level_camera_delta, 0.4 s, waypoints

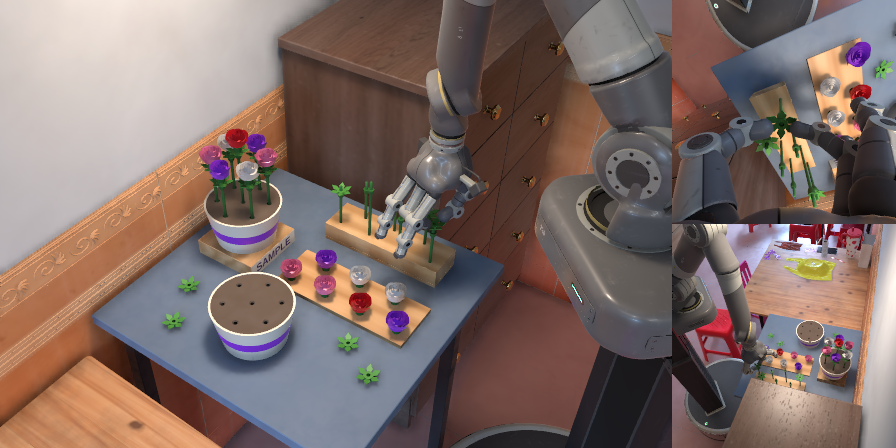R 179 906 1061, -4 100 -2, -85 -5 -52, 20, tips 0 -26 158, 30 95 176, 0 18 160, -30 95 176. Base. Camera 1827, 0 65 76, 100 0 0

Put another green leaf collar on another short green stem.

R500502500500500500485t500506497i500500500m500491496r500500500 B500500500
